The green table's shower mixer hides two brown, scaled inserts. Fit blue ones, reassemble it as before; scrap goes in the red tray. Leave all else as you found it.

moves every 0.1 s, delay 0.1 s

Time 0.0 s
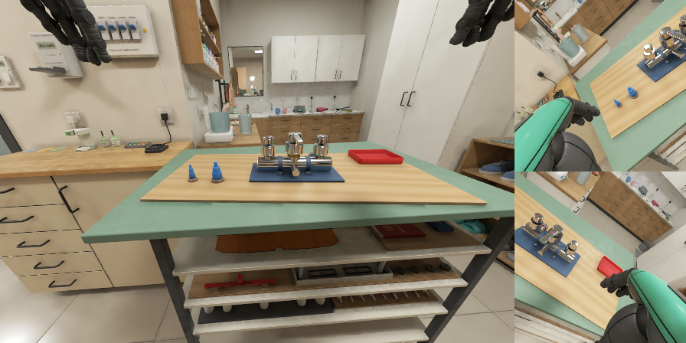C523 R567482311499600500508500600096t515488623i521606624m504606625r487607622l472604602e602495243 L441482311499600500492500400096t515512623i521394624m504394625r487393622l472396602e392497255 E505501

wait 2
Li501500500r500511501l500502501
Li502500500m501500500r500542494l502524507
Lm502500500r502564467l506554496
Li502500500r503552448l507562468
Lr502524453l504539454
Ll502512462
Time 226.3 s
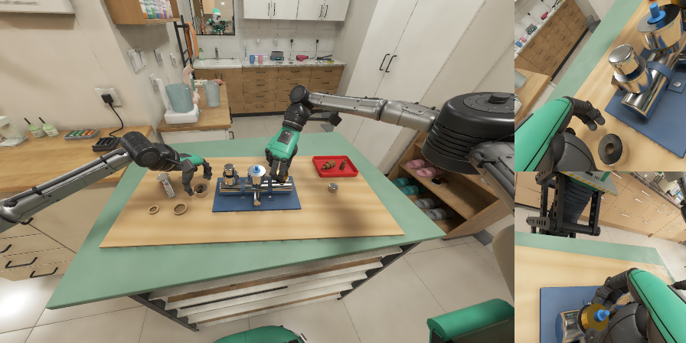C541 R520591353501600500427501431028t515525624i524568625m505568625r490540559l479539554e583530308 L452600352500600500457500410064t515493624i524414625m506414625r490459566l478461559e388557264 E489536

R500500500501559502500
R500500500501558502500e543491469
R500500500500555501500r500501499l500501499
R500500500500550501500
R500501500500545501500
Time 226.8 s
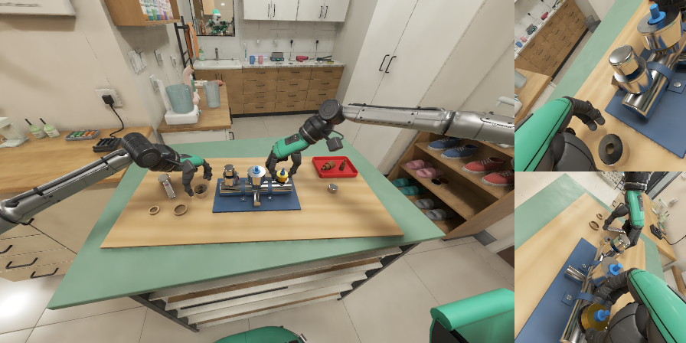C541 R520592354501600500402501520028t515525624i524567625m505567625r490541557l478541552e602526295 L452601352500600500457500410064t515493624i524414625m506414625r490459566l478461559e388557264 E489536

R500501500501541501500t502525493r499501499l500501499
R500501500500540501500e508495491
R499501499500539501500e505504496
R500501500500541501500
R500501500500544500500
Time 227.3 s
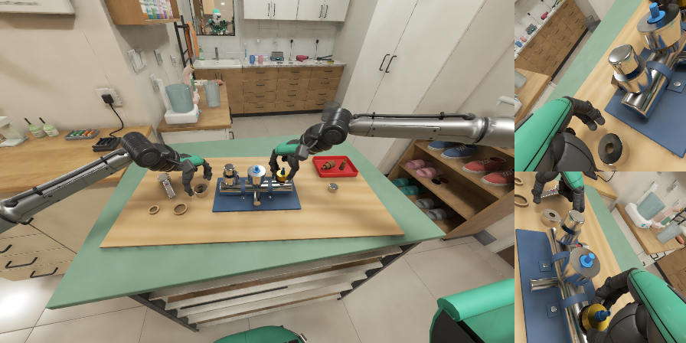C541 R520591353500600500437500578028t512525624i524567625m505568625r490542556l478542551e606523290 L452600352500600500457500410064t515493624i524414625m506414625r490459566l478461559e388557264 E489536

R500501500500548500500
R500501500500553500500
R500501500500557500500t505524493m501488496r500501499
R500501500500559500500e458493531
R500501500500558500500
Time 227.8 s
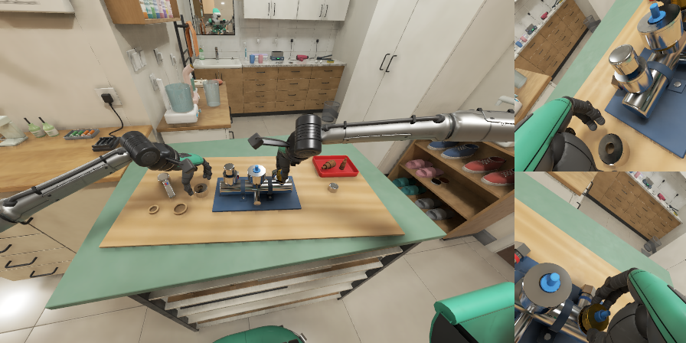C541 R520591353499600500523500597028t513525624i525567625m506568625r490543556l478542551e593521301 L452600352500600500457500410064t515493624i524414625m506414625r490459566l478461559e388557264 E489536

R500501500500553499500
R500501500500546499500t506525492e461503520
R500501500499539499500
R500501499499534500500
R500501499499529500500e476504509
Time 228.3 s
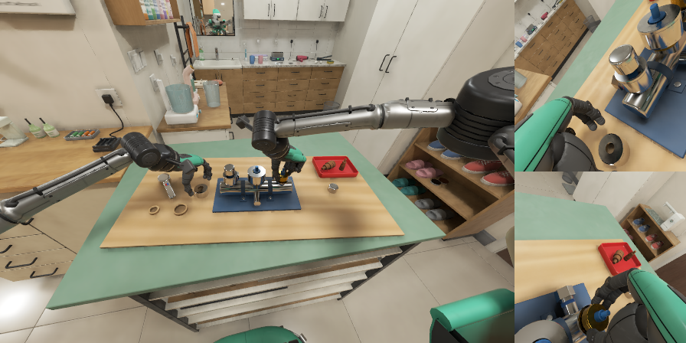C541 R520591354499600501580500560028t513525624i525567625m506568625r490543556l478542551e578522309 L452600352500600500457500410064t515493624i524414625m506414625r490459566l478461559e388557264 E489536

R500501499499526499500e479497506
R500501499499524499500e480492504
R500500499500521500500t508524493i497487497e483493503
R500500499500513500500
Rt510524492
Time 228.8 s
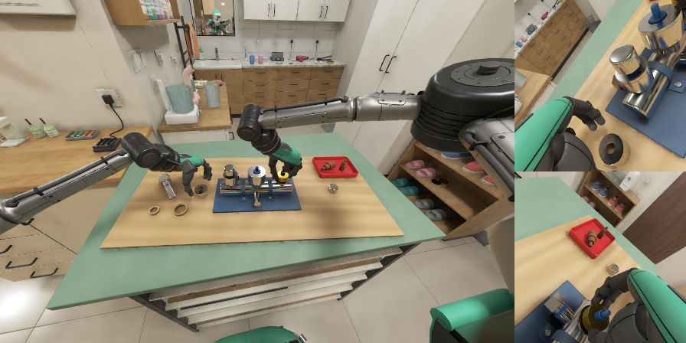C541 R520592354500600501597500523027t511526624i525567625m507569625r490543556l478542551e569521312 L452601352500600500457500410064t515493624i524414625m506414625r490459566l478461559e388557264 E489536

hold
Rt511525492
Rt511523493 Lt500499500m500501500
Rt506511497i498494498m499494498 L500505500t500494500i500506500m500506500
R501500499500500500500t499500500i500499500m500499500 L500515500t500488500i500511500m500512500
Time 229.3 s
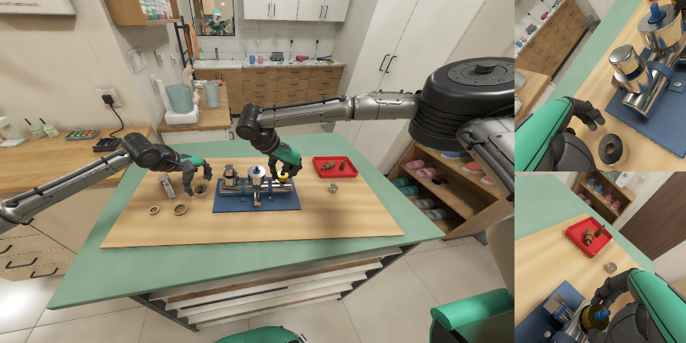C541 R520592354500600501598499522028t511525624i525567625m507569625r490543556l478542551e568521312 L452601352500600500457500410062t515492624i524415626m506415625r490459566l478461559e388558264 E489536

R500500499500499500500t499499500i500501500m500501500 L500520499t500488500i500512500m500512500
Rt500499500i500502500m500502500 L500516499t500489500i500511500m500510500
R500496499499499500500t501499500i500502500m500503500 L500509500t500497500i500506500
R500489499t501497500i500503500m500503500 Lt500501500i500501500m500501500
R500478500500496500500t502492500i499510500m500508500r500499502l500499501e503482495 Lt501494499i499503499m500503499r500500499l501500499e500502500
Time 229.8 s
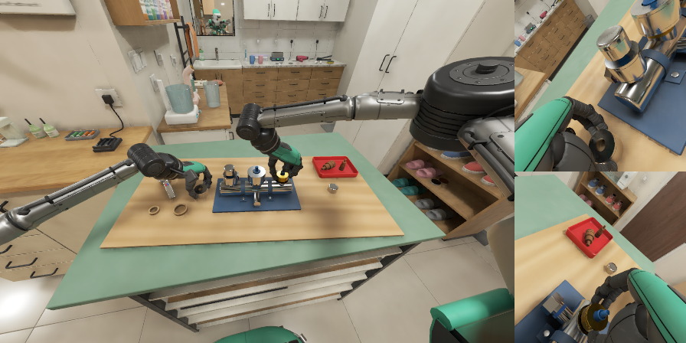C541 R520590353500600500597500524034t511522624i525570626m507572625r490543556l478542551e568520312 L452608352500600500457500410040t515482625i524427626m506428626r490459566l478461559e389560264 E489536

R500469500500490500500t503492501r500498506l501498505e506472491 Lt501486497i499505498m500505498r500500497l501500497
R504464500500480500500r500499505l500498504e515471487 Lt501482496i499507498m500507497
R510465500500469500500t502497501i499502500r500499507l501498506e531477482 Lt501484497m500506498r500500497
R523476501500459499500t502500500 L500496500t501483497i499510499m500509498r500500497l500500498
R536489502500454499500r500499504l501499504 L501489500t501484497l500499498
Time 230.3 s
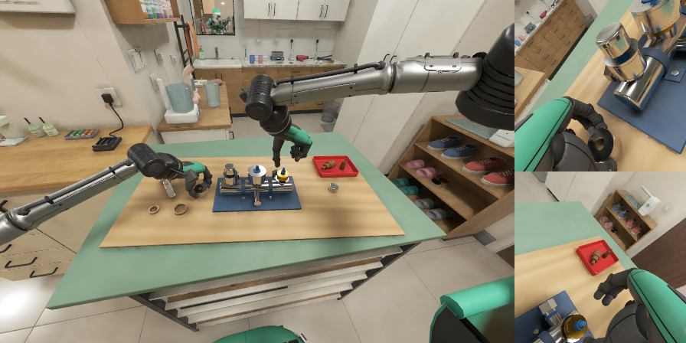C541 R524574354500600501580499560050t514514625i524580626m507579625r490540564l479539558e580509304 L452607352500600500457500410037t515480624i524427625m506428625r490460562l479461556e389560264 E489536

R545505503499453500500r500500502 L501481500r500500497l500499498
R549516503499453500500 L501474500
R550525504500453500500r500500501 L501463500r500499497l500499498e498484505
R548529504501452500500 L503453500e499480508
R544531503500454500500 L507448501
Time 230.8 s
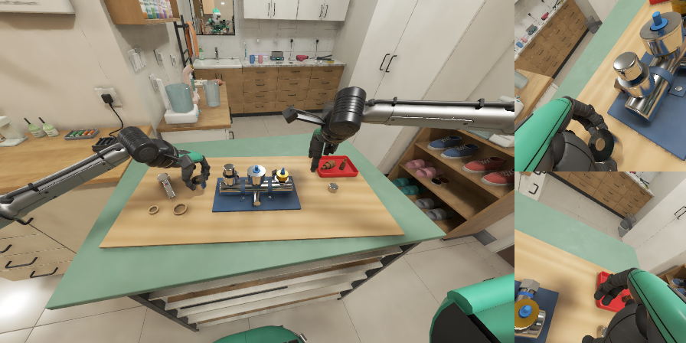C541 R547582355500600500510500599050t515515625i524580626m507579625r490540566l479539560e613524280 L453592352500600500457500410037t515480624i524428626m506429625r490459558l478459553e388554265 E489536

R541531503500457500500 L512452501r499499498l500499498
R537531504501460500500 L517456501
R533531504501462500500 L524460501
R529529504500464500500 L531463501
R521524504500471500500 L539468502
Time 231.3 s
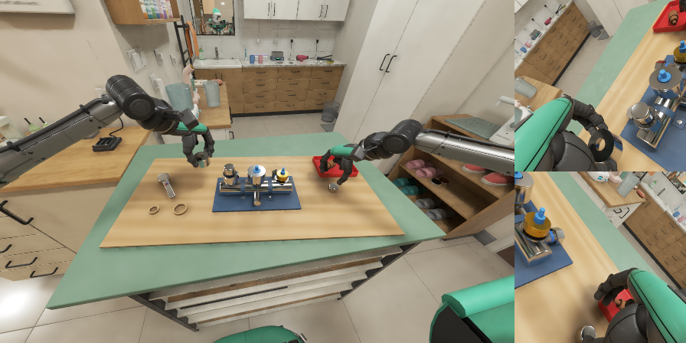C541 R564597356501600500444500583050t515515625i524580626m507579625r490540566l479539560e621535266 L463570352500600500457500410037t515480624i524428626m506429625r490458556l478458551e393547274 E489536

R513518503501480500500 L547474502e529484527
R506511501501489500500 L552483502
L555490501
L556498501
L556503501
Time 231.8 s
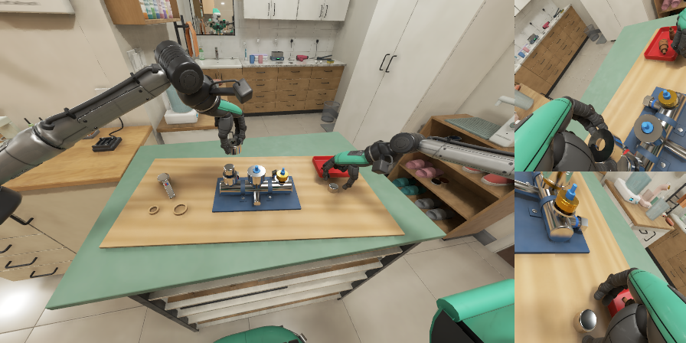C541 R568603357500600501429499571050t515515625i524580626m507579625r490540566l479539560e620535268 L488563353500600500457500410037t515480624i524428626m506429625r490458556l478458551e410541286 E489536

L555510501
L554516501e539500514
L550522501e537503511
L544526501e533506507
L532531500500500499500
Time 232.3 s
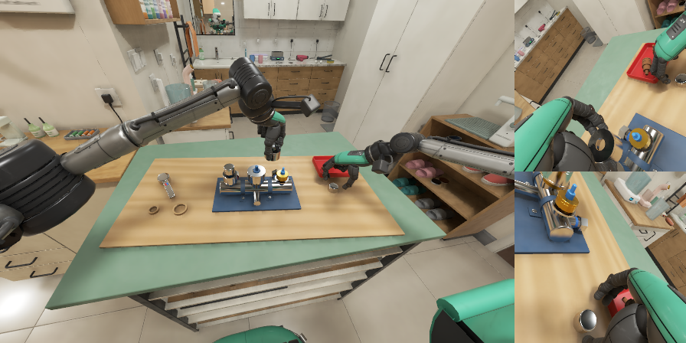C541 R568602357500600501430499571050t515515625i524580626m507579625r490540566l479539560e620535267 L512570354499600500457499410037t515480624i524428626m506429625r490458556l478458551e426541292 E489536

L518531500
L506528500
L501522500
L500512500
hold
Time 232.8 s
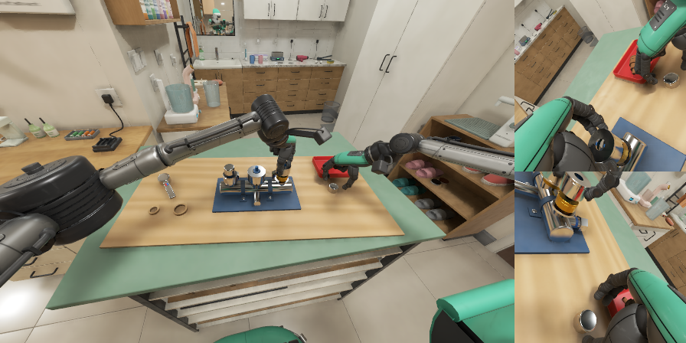C541 R568603357500600501430499571050t515515625i524580626m507579625r490540566l479539560e621535268 L519584354500600499457500410037t515480624i524428626m506429625r490458556l478458551e433548293 E489536

hold
L499500499
hold
hold
L500500500
L500501500501500499500
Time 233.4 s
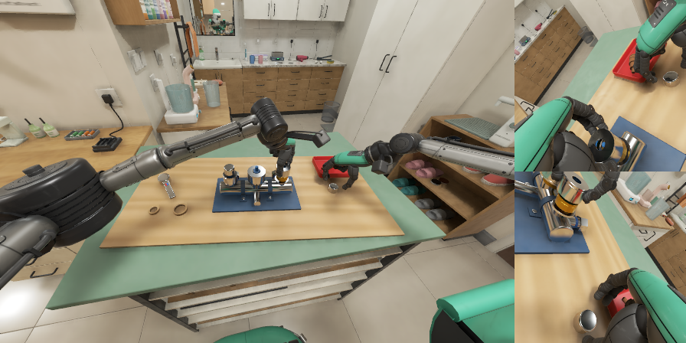C541 R568603357500600501430499571050t515515625i524580626m507579625r490540566l479539560e620535268 L519584354500600500457500410037t515480624i524428626m506429625r490458556l478458551e433548293 E489536

L500503500
L500504500
L501505500
L501505499
L500506499
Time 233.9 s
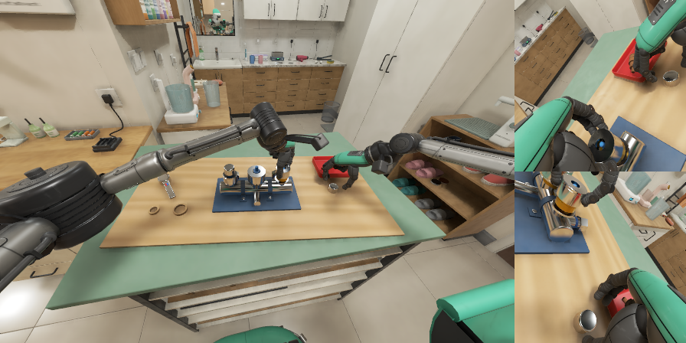C541 R568603357500600501430499571050t515515625i524580626m507579625r490540566l479539560e620535268 L519586354501600500457501410037t515480624i524428626m506429625r490458556l478458551e432550292 E489536

L500506500
L500506500
L500505500
L500505499
L500505500
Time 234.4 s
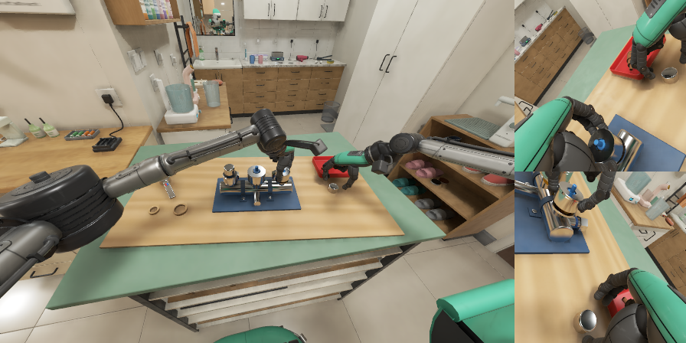C541 R568603357500600501430499571050t515515625i524580626m507579625r490540566l479539560e620535268 L519589354501600501457501410037t515480624i524428626m506429625r490458556l478458551e432551292 E489536

L500505500
hold
hold
hold
R500510499t500505500i500495500m500495500 Lt500491499i499505499m500504499r500499500
R500519499 L499500500500501500500t500499500i500501500m500501500r500500499
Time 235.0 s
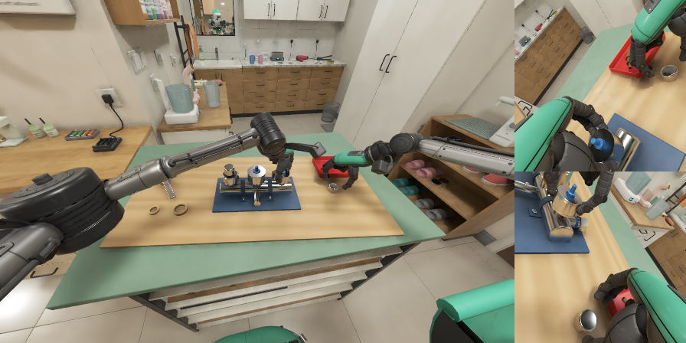C541 R568603357500600501430499571049t515515625i524580626m507579625r490540566l479539560e620535268 L519590354501600501457501410037t515480624i524428626m506429625r490458556l478458551e432552292 E489536

R500521499t500505500i500494500m500495500 L499500500500502500500t500501500i500499500m500499500r500501500
R500514500t500504500i500494500m500495500 Lt500501500i500498500m500498500r500501500
R499507499t500504500i500494500m500495500 L500500500500502500500t500502500i500498500m500498500
Rt500504500i500494500m500495500 Lt500502500i500497500m500497500r500499500
Rt500505500i500493500m500495500 L500499500500501500500t500507500i500492500m500492500r500500503l500501501
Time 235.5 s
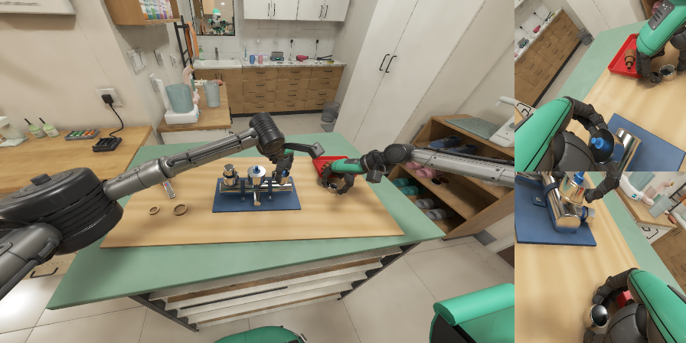C541 R568610357500600501430500571034t515521625i524570626m507570625r490540566l479539560e620535269 L519590354501600501455501411042t515483625i524426626m506426625r490459556l478458551e432552292 E489536

Rt500505500i500493500m500495500 L500498500500501500500t500506500i500492500m500492500r500501503l501502505
Rt500505500i500493500m500495500 L500492500t500504500r500501507l500502504
Rt500501500i500499500m500494500 L500485500l501502504
Rt500503499i500496499m500499499 L500474500r500500503l501501505e500485503
Rt501517496i498491497m499494497r500500499l500501499 L499466500r500500502
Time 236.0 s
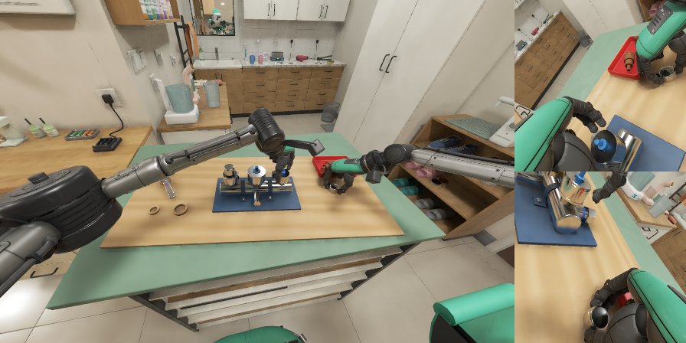C541 R568610357500600501430500571026t515523625i524564626m507565626r490540566l479539560e620535269 L519588354501600501454501411056t515489625i524418626m506418626r490460562l478460555e432551292 E489536

Rt503530490i497484494m499489494r500500497l501500498 L492457501r500500502l500500503
R500498500t503534488i497483494m499486494l501500497 L483455502500501500500r500500502
R500491500t504534487i497482493r500500497l501500497 L467461504500502500500r500500502
R498480500m499486494r500500497 L453473506500503500500
R490465499t505534487i497481493m499485494r500500497l500500497 L443486507500503500500e459497488
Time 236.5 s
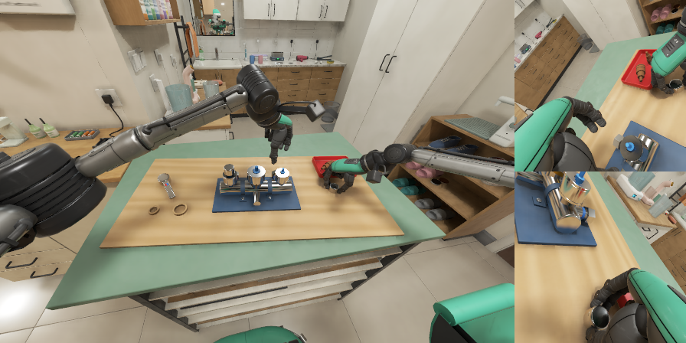C541 R568609357500600501430500571023t514526624i524563626m506564625r490540563l479539557e620535269 L512569355501600501453501412056t515489625i524418626m506418626r490460565l478461559e427542293 E489536

R480454498r500500497 L440496506499503501500
R468452497t505535486m500485493r500500497l500500498 L440504506499503501500
R459457496r500501497l500501498 L441509506500504501500
R451463496 L441513507500504500500
R448467496 L442516506499504500500
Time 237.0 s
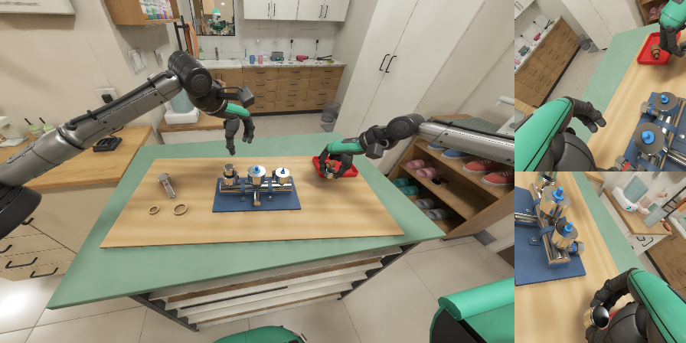C541 R554587356500600501430499571022t515526624i524563626m506564625r490540558l479540553e619531272 L481567358500600501447501415056t515489625i524418626m506418626r490460566l478461560e404545283 E489536

R445472495t504535486r500501499l500501499 L443518506499504500500
R445478495 L443519506500504501500e475506479
R446486495 L444521506500504501500
R452494496i497480492r499501499l500501499 L444522505500504501500
R466504497 L445524505500504500500
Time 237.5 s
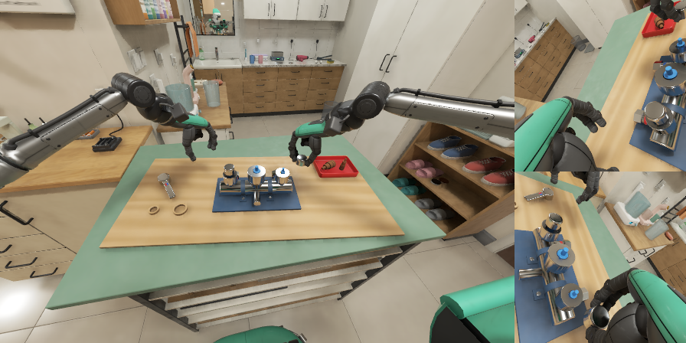C541 R530576354500600501430500571022t515526624i524563626m506564625r490541557l478541552e612524283 L455575361500600500441500419056t515489625i524418626m506418626r490460566l478461560e394548274 E489536

R481511498 L446525506500503500500
R493509499 L448528506500503500500
L450529505500504501500
L454531504
L460530504500503501500
